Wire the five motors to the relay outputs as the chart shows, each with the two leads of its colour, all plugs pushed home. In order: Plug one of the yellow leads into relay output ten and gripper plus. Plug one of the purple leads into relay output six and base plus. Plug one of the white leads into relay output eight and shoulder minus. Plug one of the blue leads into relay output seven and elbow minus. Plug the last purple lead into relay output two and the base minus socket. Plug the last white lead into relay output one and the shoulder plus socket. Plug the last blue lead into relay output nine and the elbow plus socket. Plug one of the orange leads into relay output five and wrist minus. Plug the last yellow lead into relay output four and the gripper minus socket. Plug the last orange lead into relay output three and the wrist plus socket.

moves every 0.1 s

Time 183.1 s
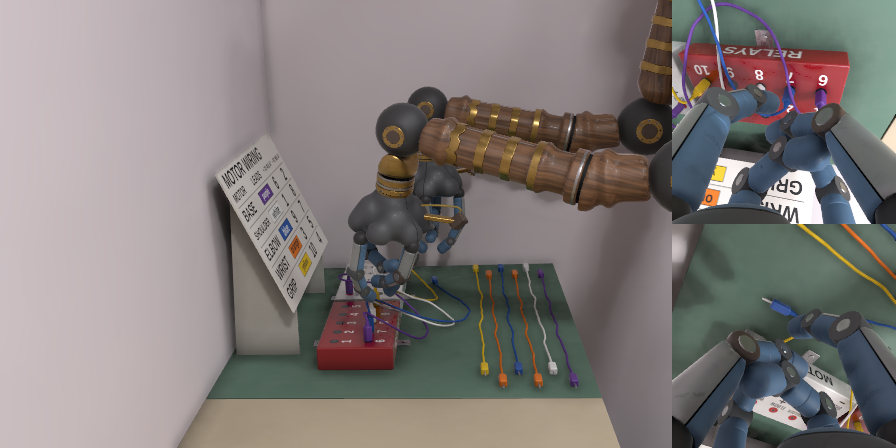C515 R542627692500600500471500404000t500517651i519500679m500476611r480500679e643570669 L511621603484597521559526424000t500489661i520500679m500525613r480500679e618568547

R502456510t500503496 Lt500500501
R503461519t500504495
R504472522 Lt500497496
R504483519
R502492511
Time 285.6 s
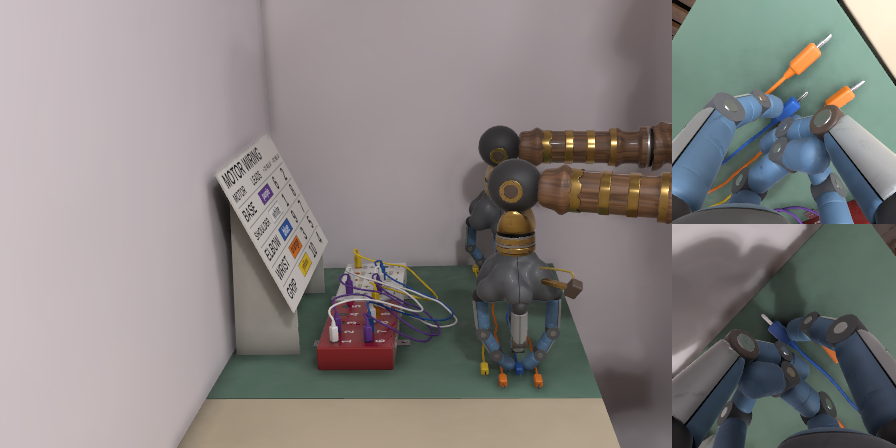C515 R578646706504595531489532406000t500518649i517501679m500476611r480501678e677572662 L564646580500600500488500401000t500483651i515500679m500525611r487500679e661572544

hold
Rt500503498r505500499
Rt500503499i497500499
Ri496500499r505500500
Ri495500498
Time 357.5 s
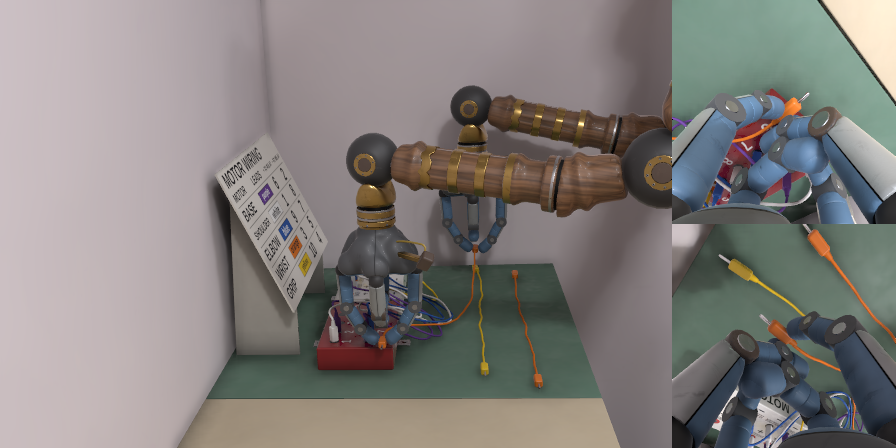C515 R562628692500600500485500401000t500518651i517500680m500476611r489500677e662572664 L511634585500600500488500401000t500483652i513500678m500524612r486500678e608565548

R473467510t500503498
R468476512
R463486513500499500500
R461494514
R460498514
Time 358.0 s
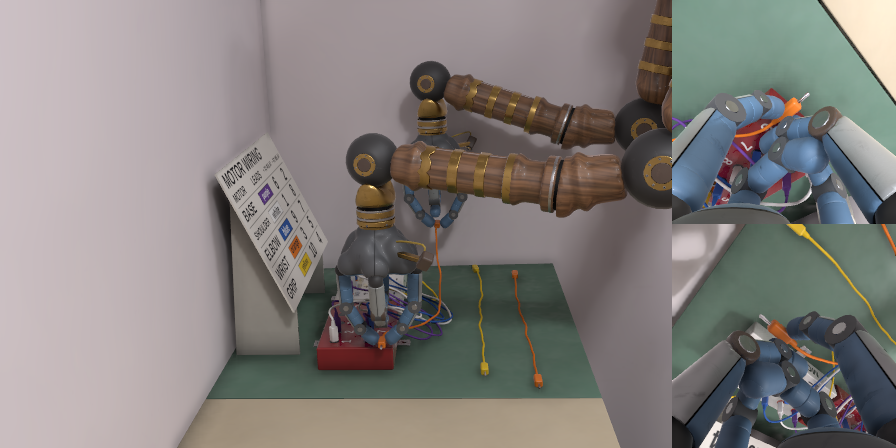C515 R542617698501600500487500401000t500517652i517500680m500476611r489500677e638570665 L511634585500600500488500401000t500483652i513500678m500524612r486500678e608565548

R461503513501499501500
R464509512
R474522506
R486533501
R495532498
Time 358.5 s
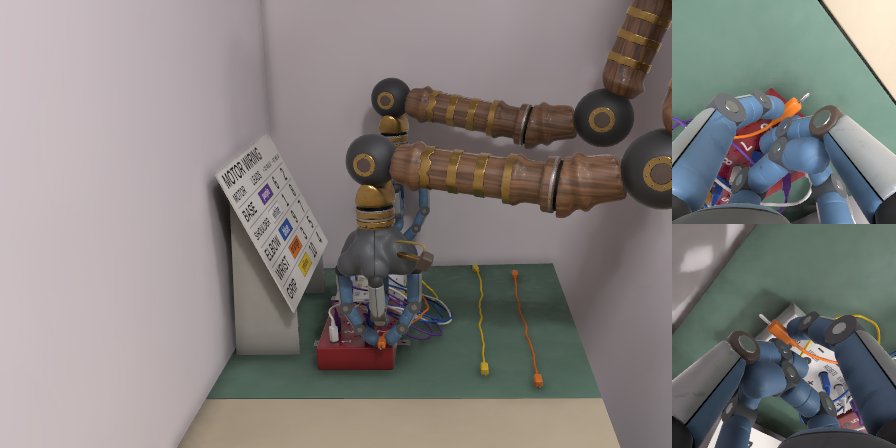C515 R525627703501600500488500401000t500517652i517500680m500476611r489500677e623565667 L511634585500600500488500401000t500483652i513500678m500524612r486500678e609565548

R500523497
R502512498
R502504499
hold
hold
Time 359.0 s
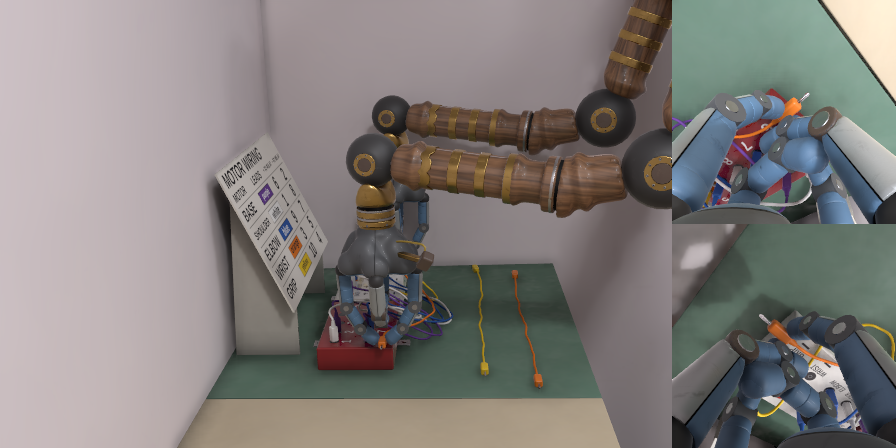C515 R525633703500600501487501401000t500517652i517500680m500476611r489500677e624565667 L511634585500600500488500401000t500483652i513500678m500524612r486500678e609565548

R501505501 L501505500
R501510502 L501511500
R501509502 L501510499
R501506502 L501506498
R502506501 L501506497
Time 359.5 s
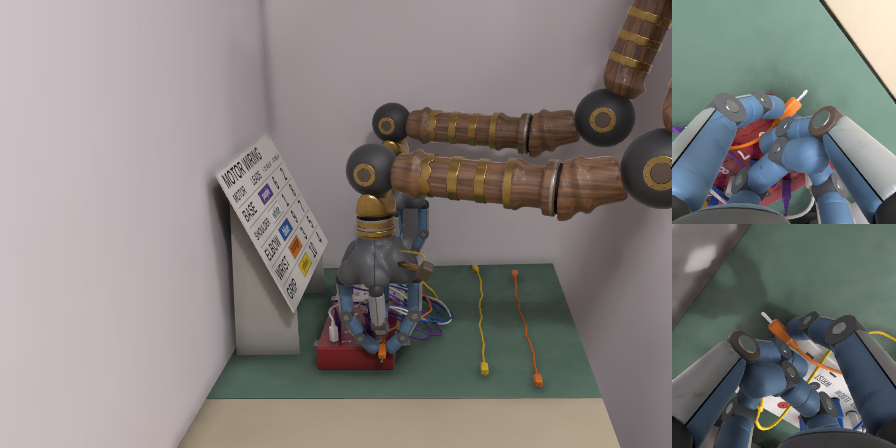C515 R525638704500600501487501401000t500517652i517500680m500476611r489500677e623565667 L511638585500600500488500401000t500483652i513501678m500524612r486501678e609565548

R501506500 L501507496
R501506500 L501507497
R501504500 L501505499
R501499500 L500499499
R501492500 L500491498
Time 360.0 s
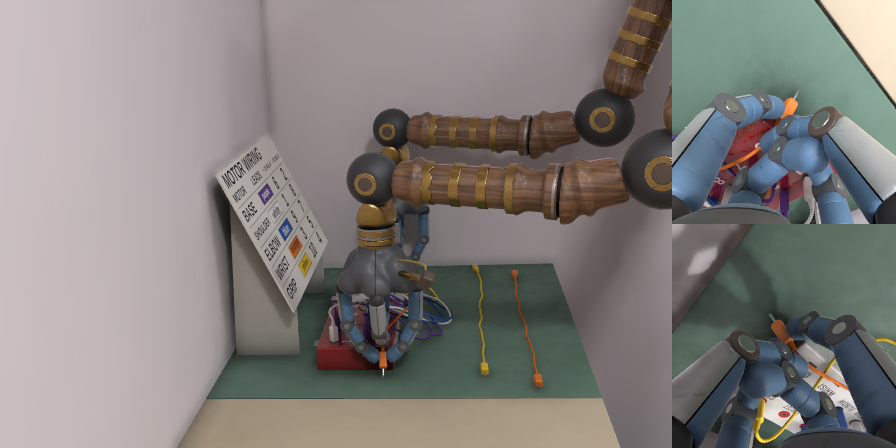C515 R525640704500600501487501401000t500517652i517500680m500476611r489500677e623565668 L511640583500600500488500401000t500483652i513501678m500524612r486501679e609565547

R501484498 L501483501
R501477495499500500500e496499496 L502476504
R502470491496505502500 L505466510503496501500
R503465487492511504500 L508458515506491502500
R504463485490513505500 L508456520508490502500
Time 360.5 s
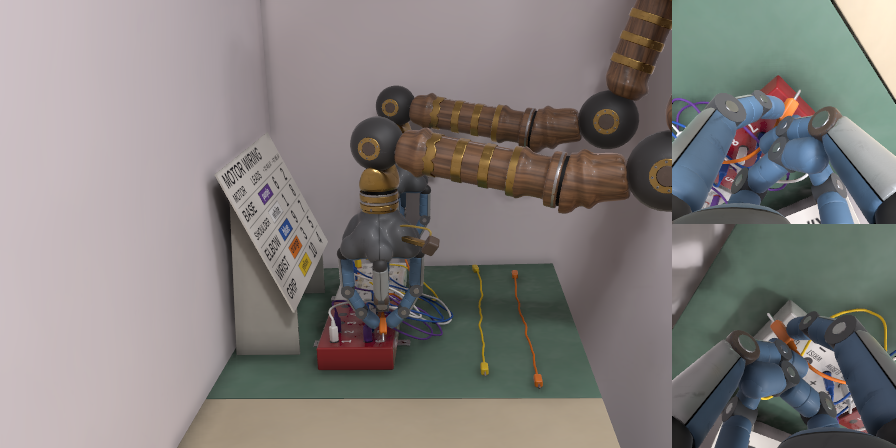C515 R525629701497600497482496402000t500517652i517500680m500476611r489500677e625566666 L511627587498600503493503400000t500483652i513500678m500524612r486500679e611566548

R503465485490514505500 L506461524509489501500
R500473485490514505500 L499475528510487501500
R496482486490513505500 L493489531511486502500
R495490488490513505500 L490497534512486503500
R495494491490514506500 L489500535512486503500
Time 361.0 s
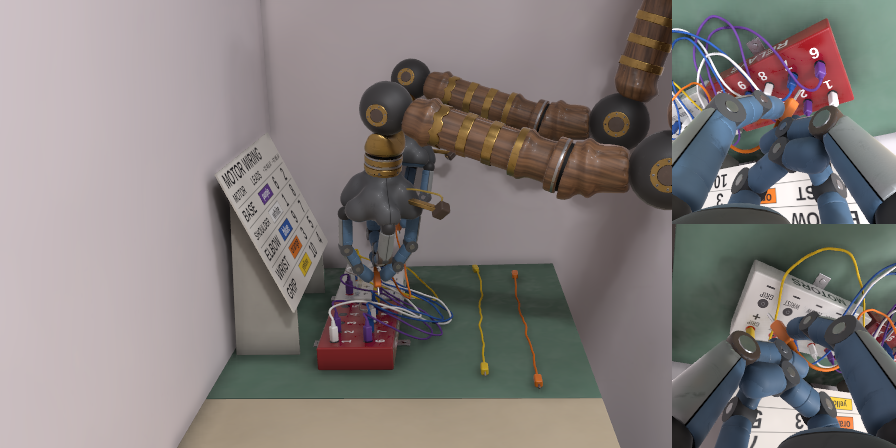C515 R524614693484597481459476412000t500517652i517500680m500476611r489500677e630567665 L510613603491598520516521404000t500483652i513500678m500524612r486500679e611566550

R495497491490514506500 L489500536512486503500
R494498491490513506500 L490500536512486503500
R494500491490513506500 L490500537512485504500
R494502491490513506500 L490500536512485504500
R495503491491513506500 L490501535512486504500
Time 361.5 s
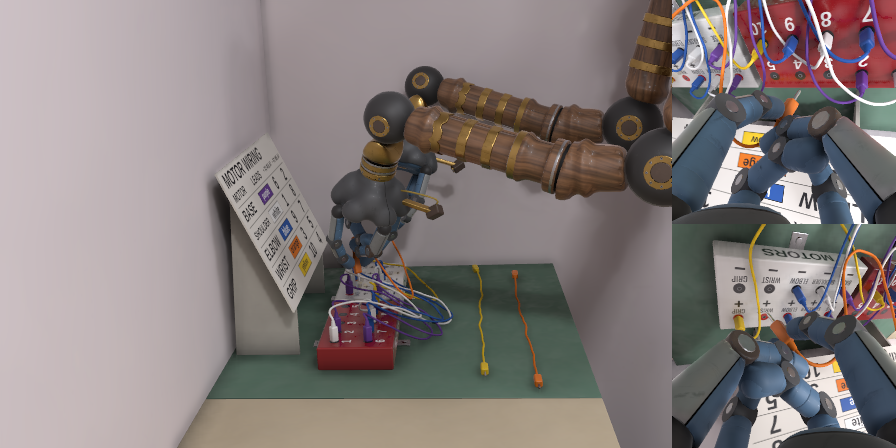C515 R520613687467589469440454434000t500517652i517500680m500476611r489500677e636569665 L502613625476590537541544420000t500483652i513500678m500524612r486500679e611566553

R496506492491513506500 L490504533512486504500
R496517493493510505500 L493518525509489503500
R496528493496505503500 L496530516506494502500
R498529495499502502500 L499532508
R500524498 L500526501502499501500
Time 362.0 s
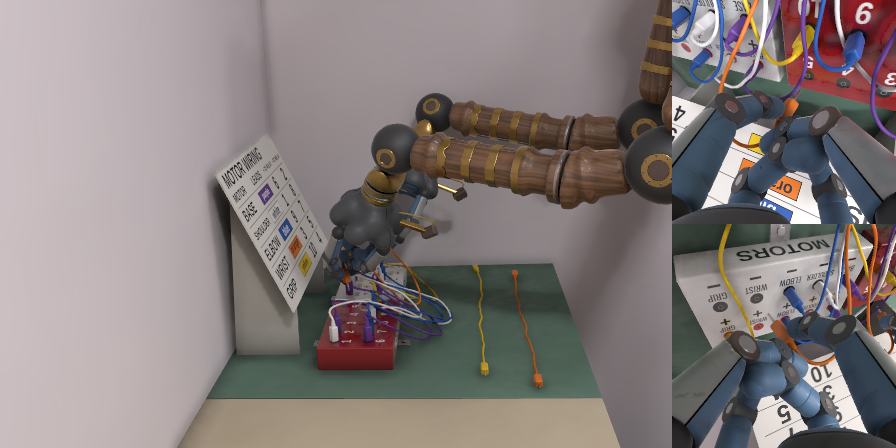C515 R517624684456583465435444449000t500517652i517500680m500476611r489500677e643571665 L498624638467584544551555434000t500483652i513500678m500524612r486500679e612566556

R501513499 L501514498
R502503499
L502499498500500501500
hold
hold
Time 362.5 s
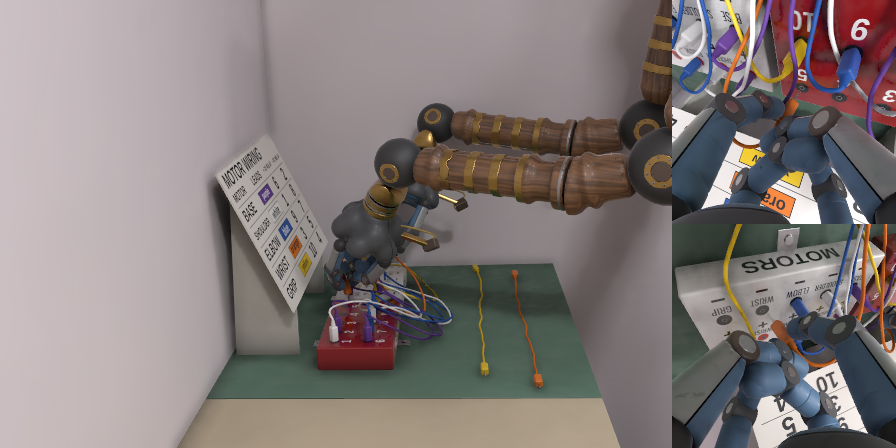C515 R517627684456583466435444449000t500517652i517500680m500476611r489500677e644571665 L498628638466583544551556435000t500483652i513500678m500524612r486500679e613566555

L500500500
R501500500
R501503501 L500502499
R501505502 L499505499
R499504502 L498505500
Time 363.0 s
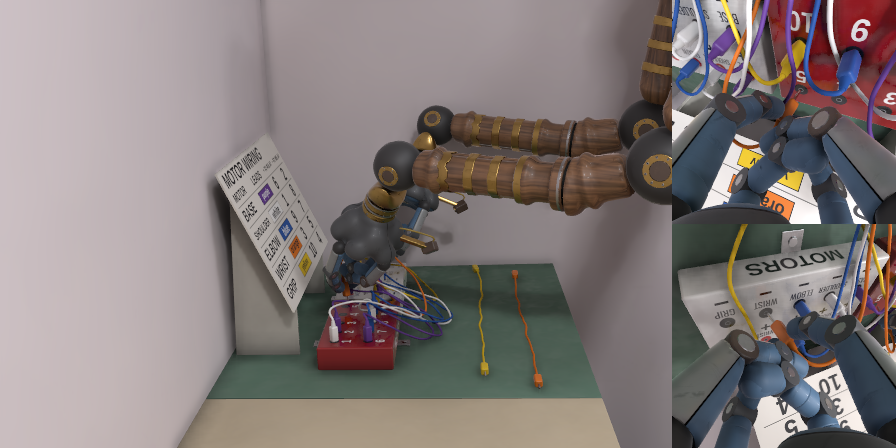C515 R517629684456583466435444449000t500517652i517500680m500476611r489500677e643571665 L497629638466583544551556435000t500483652i513500678m500524612r486500679e612566556

R498502500 L497503501
R498501499 L497501501
R497501499 L497500500
R498501499 L498501500
R499501499 L500501499
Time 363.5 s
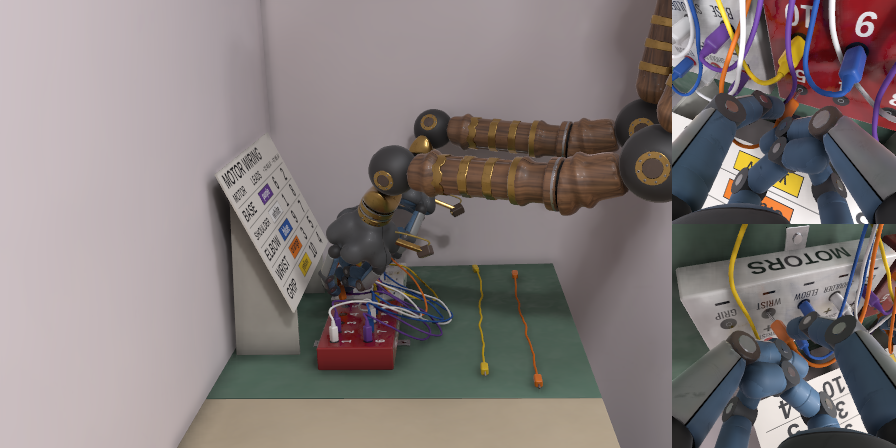C515 R515630684456583466435444449000t500517652i517500680m500476611r489500677e641570665 L495631639466583544551556435000t500483652i513500678m500524612r486500679e610565556

R503501502 L504501495
R506501505501500499500 L507501492499500500500
R505500504504500495500 L506500495495500496500
R501499500507500490500 L502500499491500493500
R498499497508500488500 L498499502489500492500
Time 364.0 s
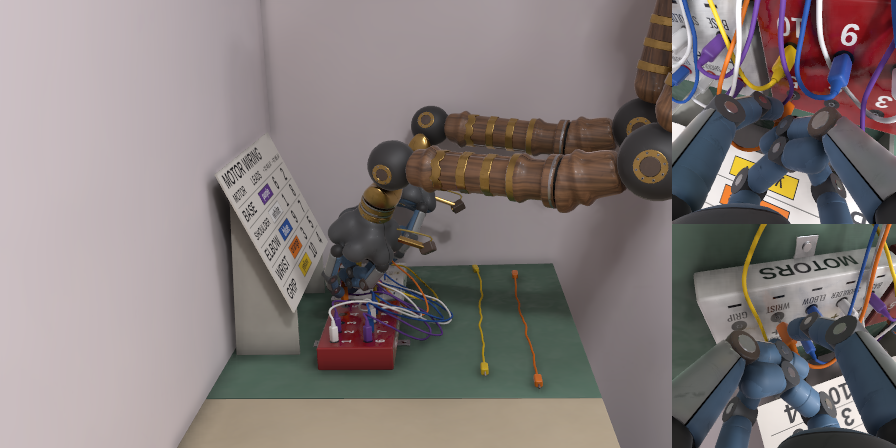C515 R517631686460586469432450446000t500518651i517501680m500476611r489500677e639570665 L497631637469586540553551432000t500483651i513499678m500524612r486499679e608564557

R498499497509500488500 L498499502488500491500
R499499498509500488500 L500499502487500490500
R499500498509500489500 L501500501488500491500
R500502497506500493500 L501502500493500495500
R501505498 L501504499
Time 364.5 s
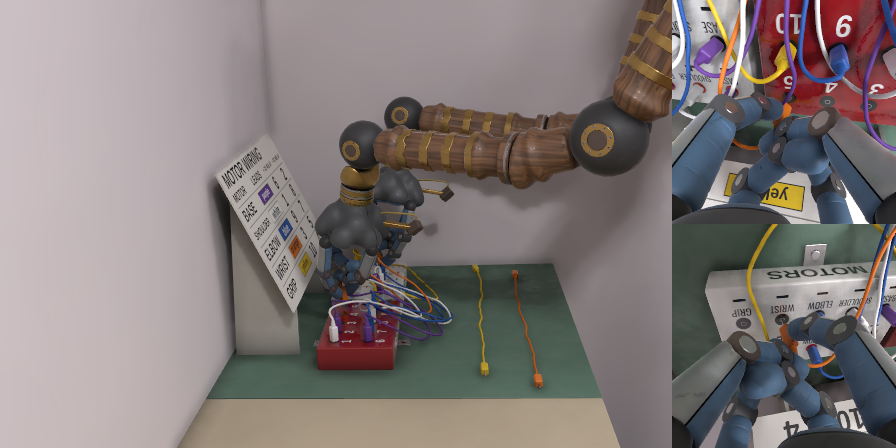C515 R516631686479596483424473440000t500518651i517501680m500476611r489501677e630567663 L496631638483596521559527424000t500482651i513498678m500524612r486499679e595556565

R502506499 L502506498
R502506500 L502506498
R503506500 L503507497
R503506501 L503506497
R503506501 L502506497
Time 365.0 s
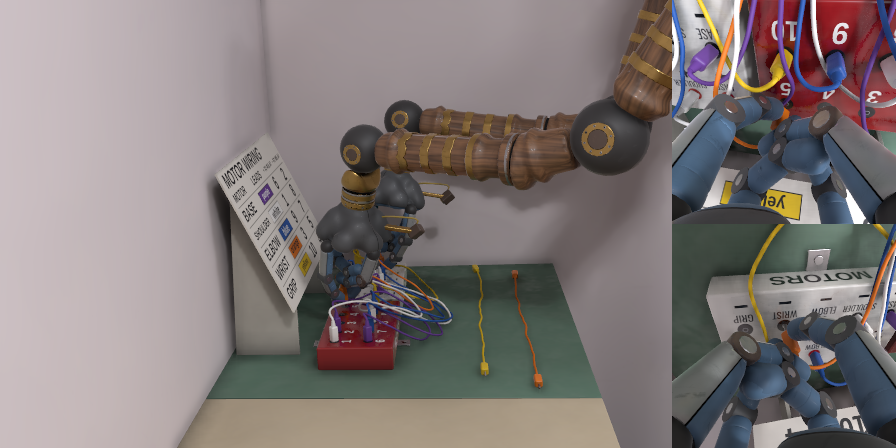C515 R516633686479597484424474440000t500519648i517501680m500476611r489500677e630567663 L497633637484597520559526424000t500482649i513499678m500524611r486500679e595556565

R503506500 L502505497
R503505500
hold
hold
Lt500505505i504500500m500502501r496500500
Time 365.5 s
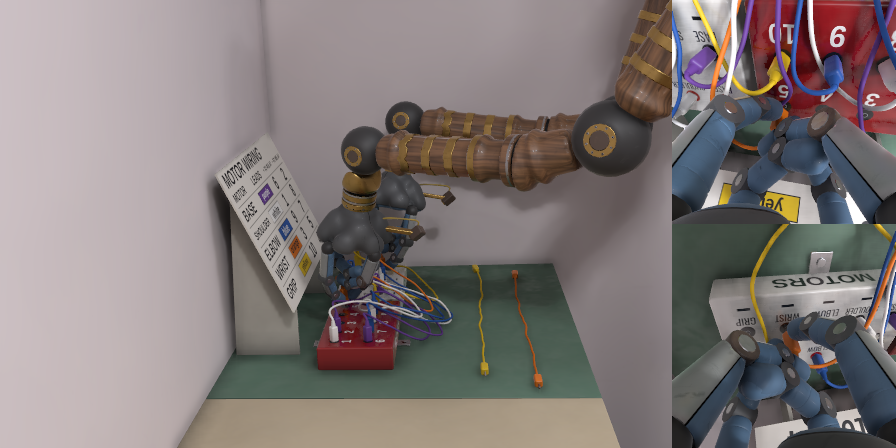C515 R517634687479597484424474440000t500519649i517501680m500476610r489500677e630567663 L497634637484596521559526424000t500481648i513498678m500524611r486499679e596557565

Lt500505506
Li504500500r495500500
Lt500505507i505500500m500502502r495500500
Lt500509511r498500500
Lt500512514
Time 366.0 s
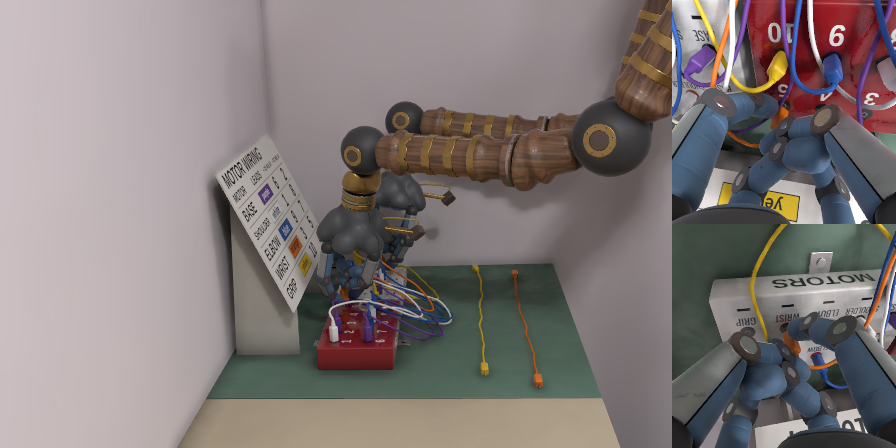C515 R517634687479597484424474440000t500519648i517501680m500477611r489501677e630567663 L497634637484597521559526424000t500483649i519497678m500525612r480499678e596557565

Lt500514515
L502505499t500513514r501500500
Lt500512513
Lt500509511
Lt500507510
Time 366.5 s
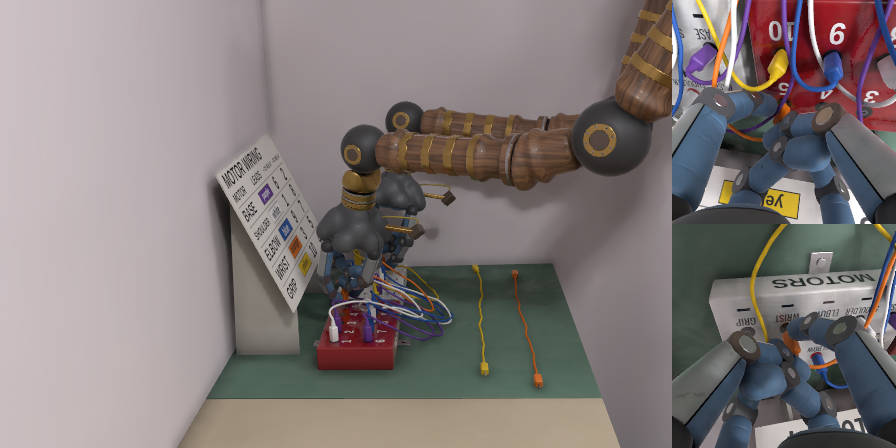C515 R517634686479597484424474440000t500519648i517501680m500476610r489501677e630567663 L497633637484596521559526424000t500487654i520497678m500526613r481499678e595556565

Lt500506508
Lt500505505
Rt500494508i505499500m500498502r496500500 Lt500504503
Rt500494509i505498500 Lt500504502
Rt500492510i505497500r495500500 Lt500504502
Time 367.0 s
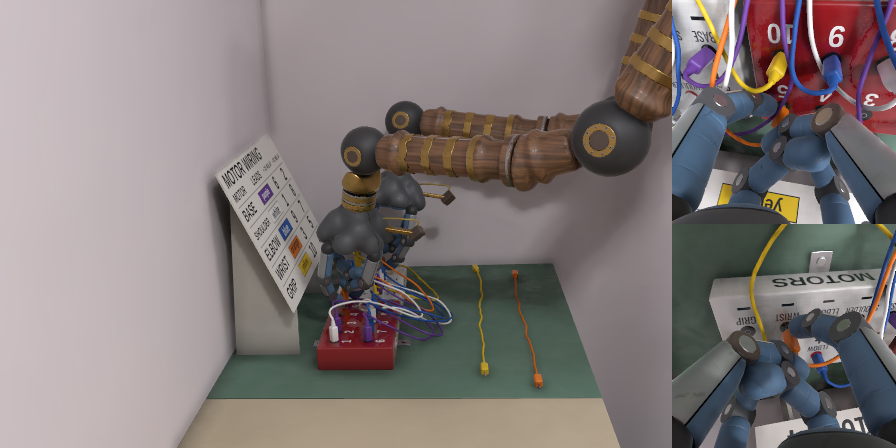C515 R517634687479597484424474440000t500518650i521499679m500476611r486500677e630567663 L497634637484597520559526424000t500485649i520497678m500525613r481499678e595557565

Rt500491509i501499499m500498502r495500500 Lt500503503i500501500
Rt500492506i499501499r495500500 Lt500501505i500502501
Rt500493504r495500500 Lt500501505r499501501
Rt500493504i499501500m500499502r496500500 Lt500501506
Rt500495505 Li499501500
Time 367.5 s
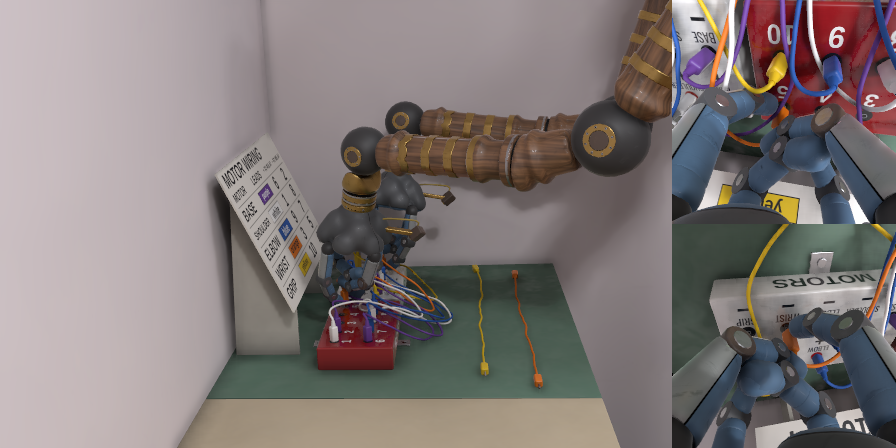C515 R517634687480597484424474440000t500515648i521500679m500475612r480500677e630567663 L497634637484597520559526424000t500484649i520499679m500525613r480500679e596557565

Rt500498505i499500500r499500501 Lt500502506
Rt500499505r501500501 Lt500503506
Rt500499506r502500501 Lt500503506i500501500
Rr501500501 Lt500504508
Rt500498507r500500501 Lt500505509
Rt500497509 Lt500509514m500501501
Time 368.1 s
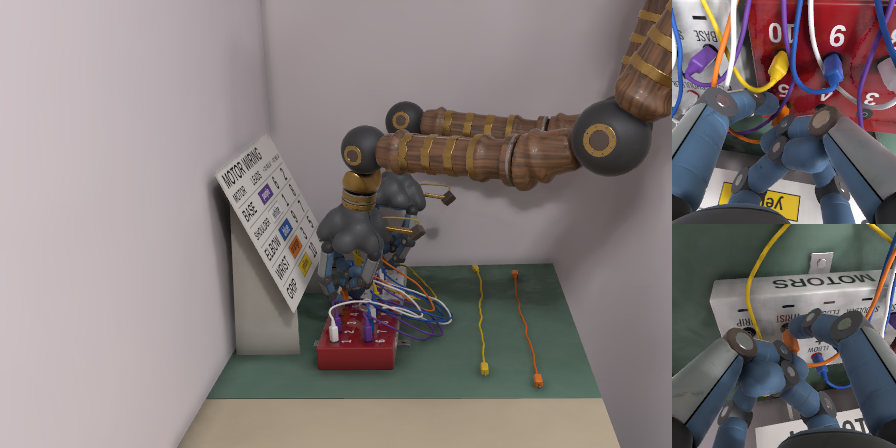C515 R517634687480597484424474440000t500517650i520500679m500475612r480500678e630567663 L497633637484597521559526424000t500484653i520499679m500524612r480500679e596557565

R501505499t500496509 L502507499t500510511
R501507499t500494511 L502509499t500511509
R501509498t500489515 L501511500t500511506
R500510498t500485517 L500510500t500512506
R501511499t500483516 L501510499t500511505
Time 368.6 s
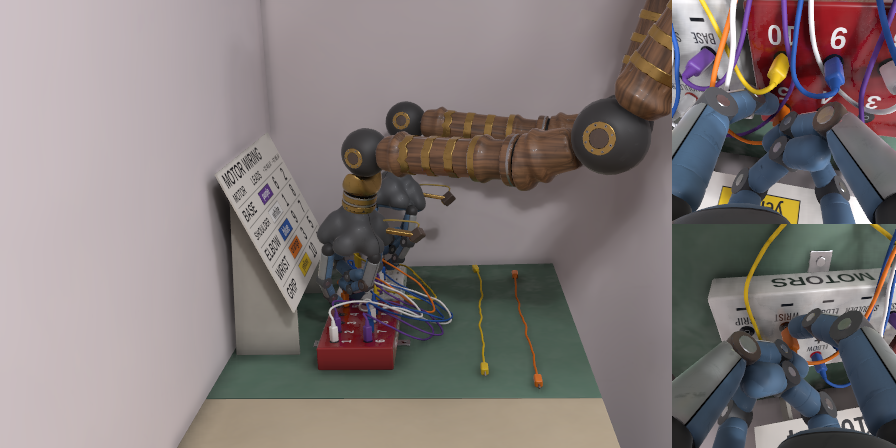C515 R517634686479596484424474440000t500517652i520500679m500477612r480500678e630567663 L497635637484596521559526424000t500487650i520499679m500526613r480500679e595556565

R503512500t500482515 L502510498t500509504
R504513500t500485512 L502508497t500506506
R504512500t500486510 L503507497t500504509
Rt500486510 Lt500501509
R502507499 L502506499t500499510i499502500
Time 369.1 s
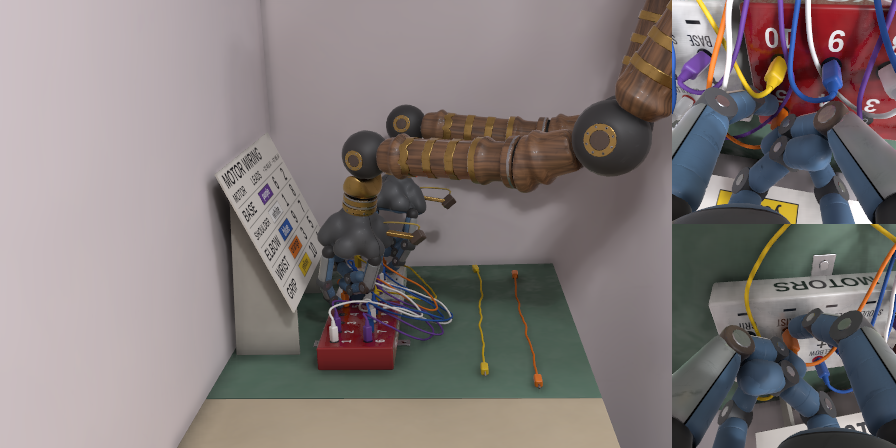C515 R517636687479597484424474440000t500513648i520500679m500474613r480500678e630568663 L497636636484597520559526424000t500485647i520499679m500526613r481499679e595557565

R501506498t500488513 L501506500t500498509i499503500r499503499
R501504499t500490514 L500504500t500499510r499504500
R501494499t500492515 L500494500t500504513i500501500r499501500
R502482499t500496513 L501483500t500509516r500499501
R505474499t500499508 L504474500t500509511i500499500
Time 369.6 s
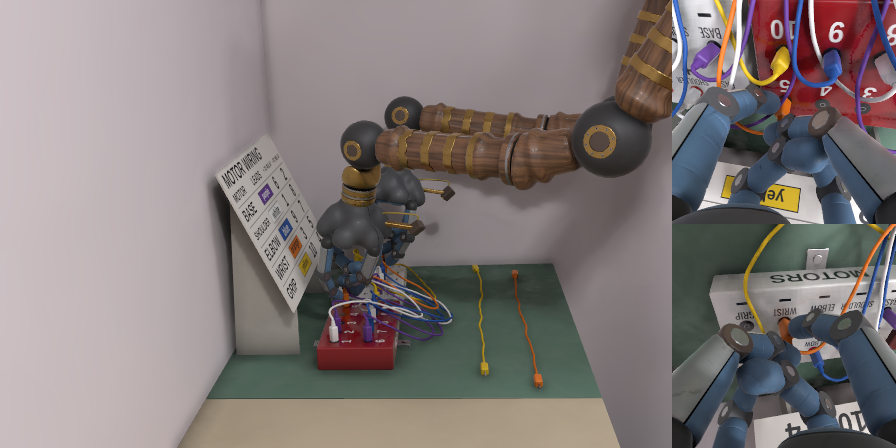C515 R517630686480597485424475440000t500507661i520500679m500474613r480500678e630568663 L497630637484597520559526424000t500489664i520501679m500524613r480501679e596557565

R508470498t500503501 L508471499t500505504i500499500r501499500
R511474497t500504499 L512475498t500500499
R512482497 L512482497t500498498
R508492498t500501500 L507490498
R503498499t500500501
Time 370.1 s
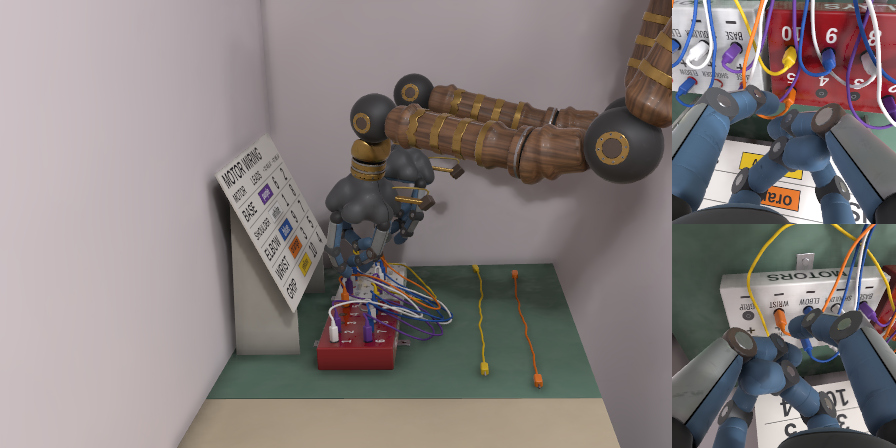C515 R522620686480597485424474440000t500510662i520500679m500475613r480500679e634569663 L502620636484597520559526424000t500492665i520500679m500525613r480500679e599559563

R500500499t500501500
Rt500503496
hold
L502499499
hold
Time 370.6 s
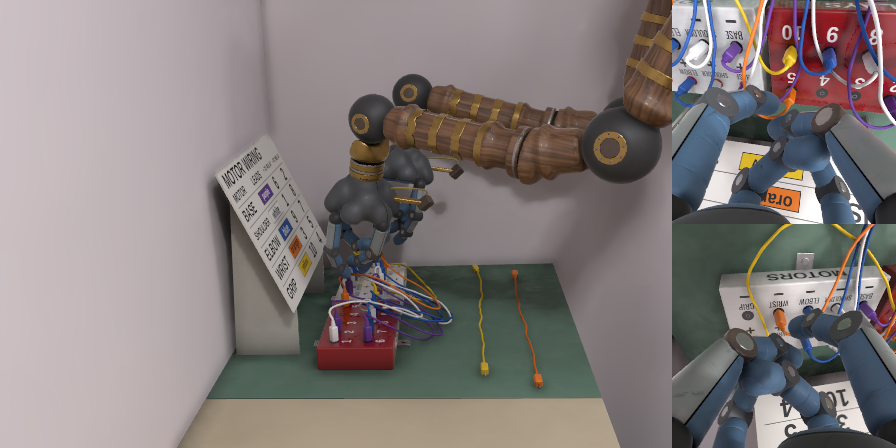C515 R521621686480597484424474440000t500511660i520500679m500475613r480500679e633568663 L502621636484597520559526424000t500492665i520500679m500525613r480500679e599559563

R502499499
hold
hold
hold
R505498500503494498500t500501500 L509498490498506500500
R510497502507488496500 L517497480496512499500
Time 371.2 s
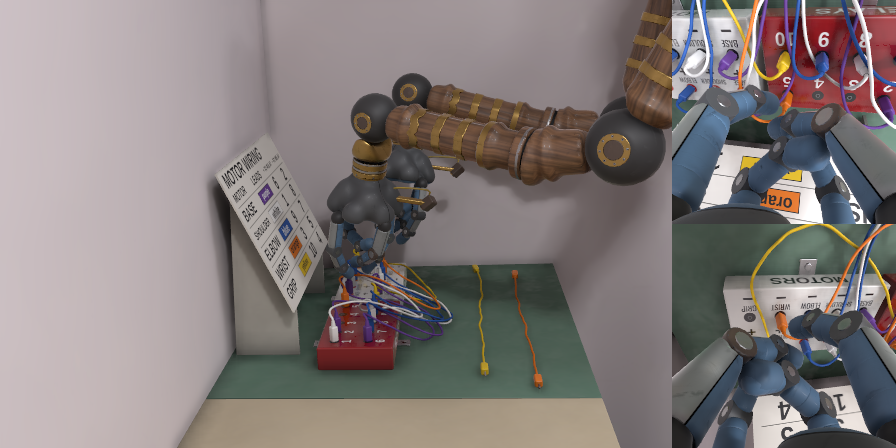C515 R523620686483598486428478435000t500511660i520500679m500475613r480500679e633568663 L504620634486597519554524420000t500492665i520500679m500525613r480500679e600560562

R512496502509486496500t500500501 L519497477496514499500
R512497501509486496500t500500501 L519497477495515499500
R511497502509486495500t500500501 L519497477495515498500
R511497503509486495500t500500501 L518497478495514498500
R511497503508486496500 L518497478495514498500
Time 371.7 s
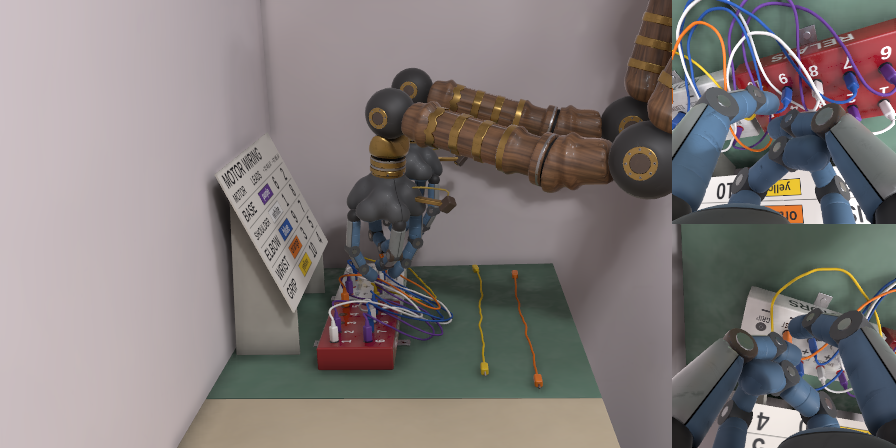C515 R529619689492600500447496415000t500509663i520500679m500475613r480500679e634569663 L515619621492599514530515406000t500492665i520500679m500525613r480500679e607563557

R512498502508486496500t500503496 L519498478495514498500
R512497502509486495500 L519497478495515499500
R512498502509487495500 L519497478495515499500
R512498502509487496500t500502498 L519498478495514498500
R512499502509486496500 L519499478495514498500
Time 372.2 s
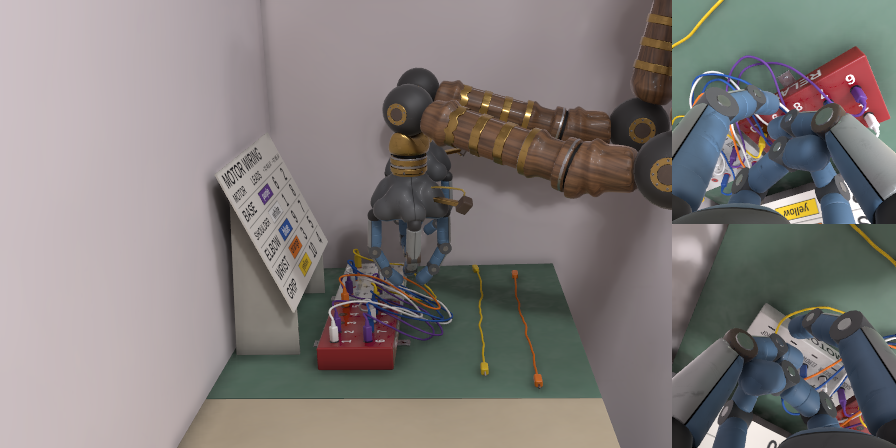C515 R535618691498599513469512406000t500511659i520500679m500475613r480500679e637570662 L524618611497600507506507400000t500492665i520500679m500525613r480500679e614567552

R511500501509486495500 L520502478495512499500
R513501502508487495500 L521507475496509499500
R521506505507489497500t500501500 L523512474497507499500
R528511509505492498500 L524517472498504499500
R534518512503494498500 L525519472499502500500
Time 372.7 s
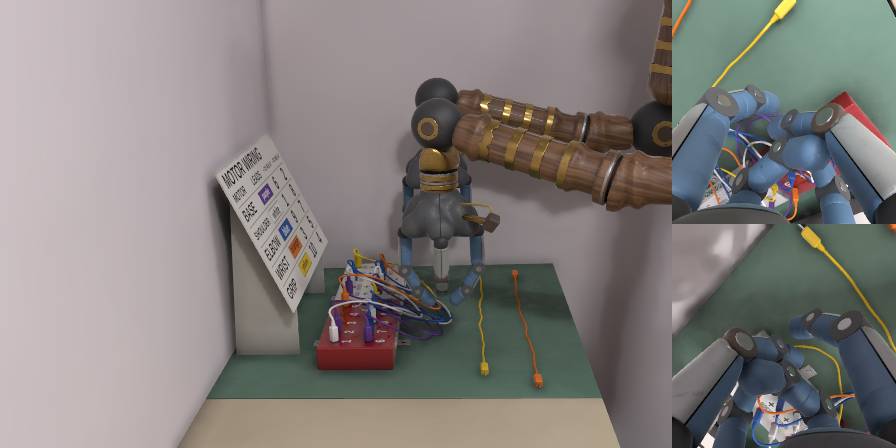C515 R547622695500596527494527404000t500512660i520500679m500475613r480500679e647571662 L538624595500600502489502401000t500492665i520500679m500525613r480500679e628570548

R537523513503496499500t500500501 L524520472499502500500
R538525513503497499500 L524520472499503500500
R535524513502497499500t500500501 L523519473498503500500
R528520510501497499500t500500501 L519515478
R521514507501498500500 L514511484499501499500
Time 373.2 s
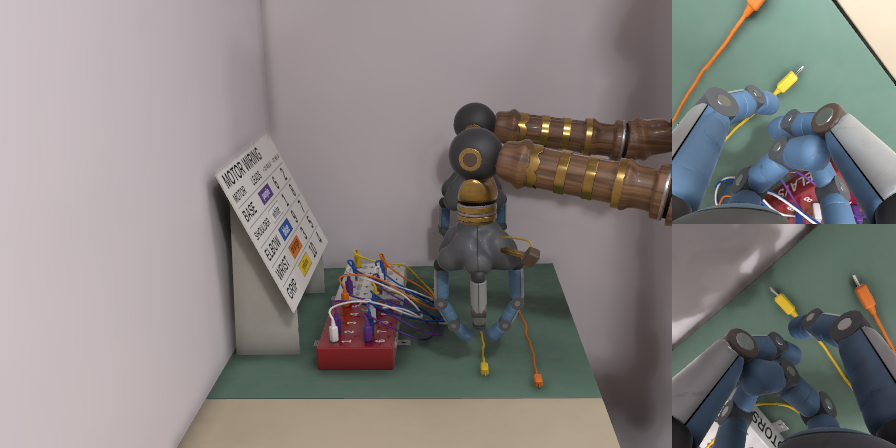C515 R565634702500595530500530405000t500509663i520500679m500475613r480500679e666572663 L550634582500600500485500401000t500492665i520500679m500525613r480500679e646572545

R511506504501499500500t500503496 L507506491
hold
R500499499
hold
hold
hold
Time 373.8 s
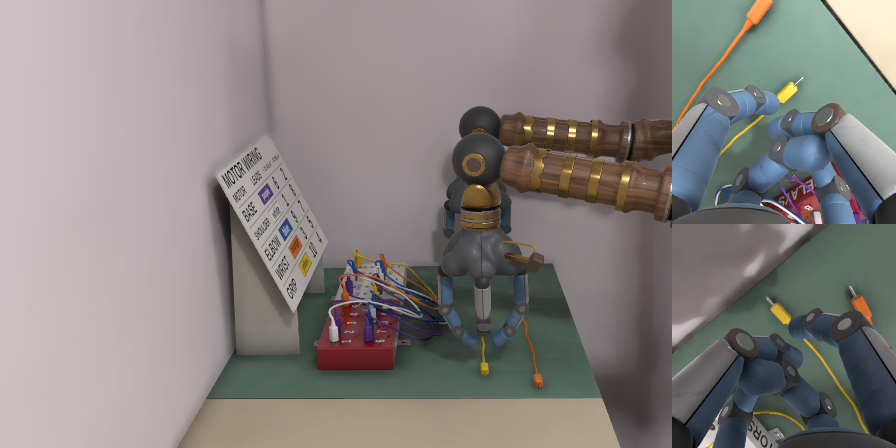C515 R566635703500595531501531405000t500511659i520500679m500475613r480500679e669572663 L551635581501600500485500401000t500492665i520500679m500525613r480500679e648572545

R501511507t500501497 L501512501500498501500t500498497
R501523513 L500524501500496501500
R501522509t500501498 L500523501500497500500t500498497
R500515503t500501500 L500515500
R501509500 L501509499t500498498
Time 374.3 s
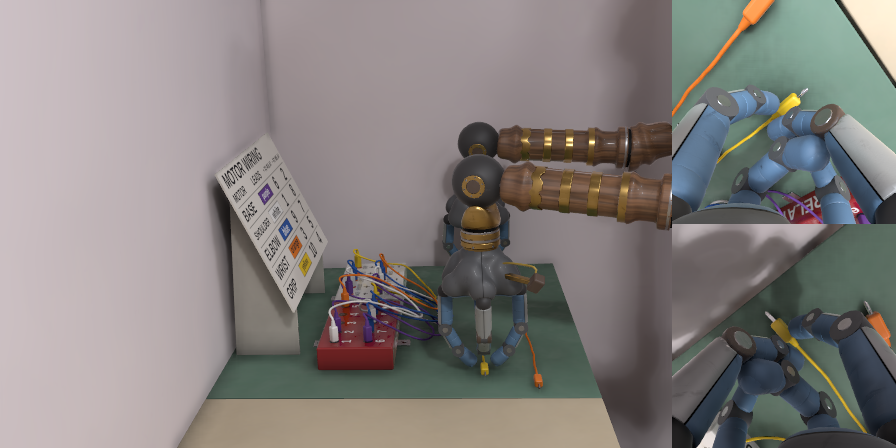C515 R566644707500595531501531405000t500512657i520500679m500475613r480500679e668572664 L550644581501600500488500401000t500491663i520500679m500525613r480500679e648572545

R502504499t500501501 L501505499t500498498
R502501499t500500501 Lt500498498
Rt500500501 Lt500498498
Lt500498497
R500499500500499500500t500502497 Lt500498497
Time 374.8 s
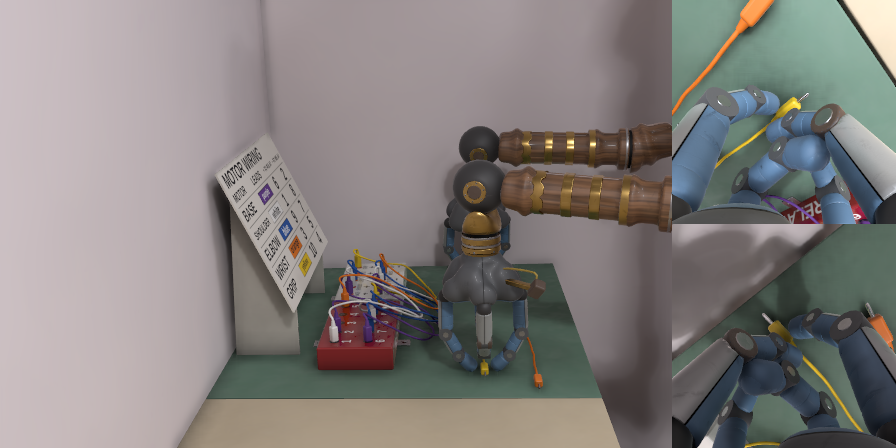C515 R566646707500595531501531405000t500510660i520500679m500475613r480500679e668572664 L550646581500600500488500401000t500490661i520500679m500525613r480500679e648572545

Rt500502497 Lt500498497
Lt500498497
Rt500502497 Lt500498498
hold
R501500500 Lt500499500
Lt500500501
Rt500501500 Lt500500502
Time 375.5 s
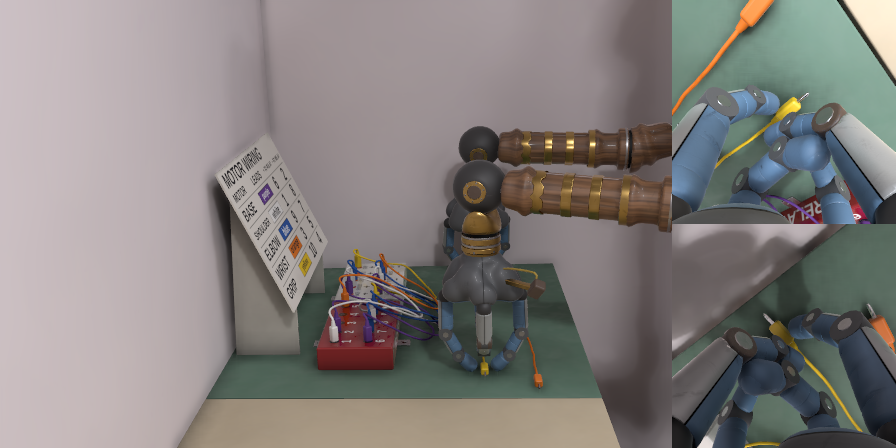C515 R566646707500595531502531405000t500513656i520500679m500475613r480500678e668572664 L550646581500600500488500401000t500488659i520500679m500525613r480500679e648572545

Rr500499501 Lt500499500
Rt500500501r499499501 Lt500498497
Rt500500501 Lt500499498
Rt500500501r499499501 Lt500493493i495500499r505500499
Rt500500501r498500501 Lt500493493
Rt500500502 Lt500493493i495500499r506500499
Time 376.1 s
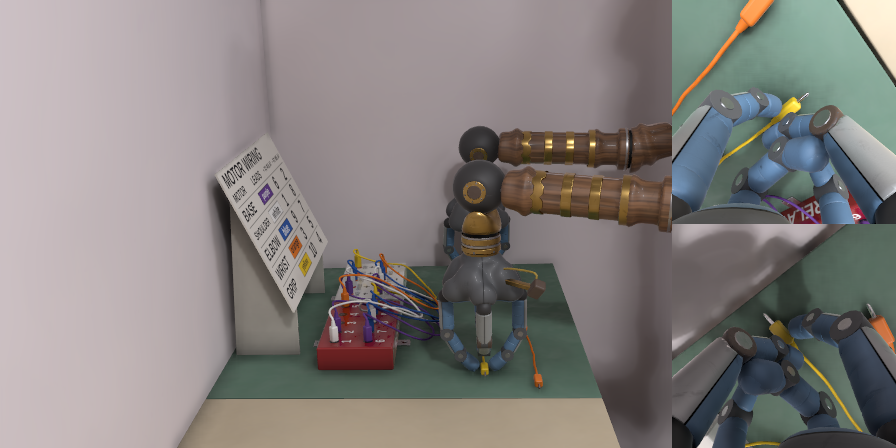C515 R566646707500595531502531405000t500512659i520500679m500475613r481499679e668572664 L550646581500600500488500401000t500486656i517500678m500524613r484500678e648572545

R500500500t500501500r498501501 Lt500495494i494500498r506500498
Rt500502497r497502501 Lt500495495i493500498r507500498
Rt500501498 Lt500495495r508499497
Rt500501498r496502501 Lt500495495i492500497
Rt500502497r496502501 Lt500496495r507499496
Lt500496496
Rr497502502
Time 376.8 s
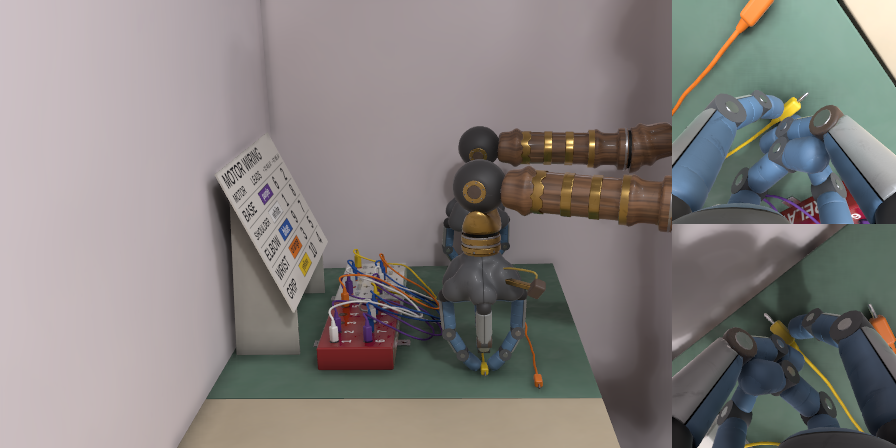C515 R566646707500595531502531405000t500512656i520500679m500475613r479500679e668572664 L550646581500600500488500401000t500483652i514500679m500524612r487500679e648572545

Rr498502502 Lt500497498
Rr500501501
Rt500501500r500501501
Rt500500501
Rt500508492i495500500r497500500
Rt500508492r505500499
Rt500506494i495500499r505500500
